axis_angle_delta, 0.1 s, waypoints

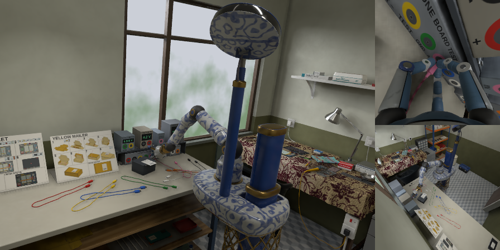R 762 50 43, 82 1 -57, 29 -87 40, 5, tips 0 -13 145, 6 3 142, -10 6 144. Base. Camera -873 1087 818, 75 -61 -26, -61 -79 9

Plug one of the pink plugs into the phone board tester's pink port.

position: 0.7 -0.1 0.0; gripper: 0.0; thumb: -0.1 1.4 -0.8; index: 0.1 0.0 0.0; middle: 1.2 -1.5 -1.0
base: 0.0 0.0 -0.1
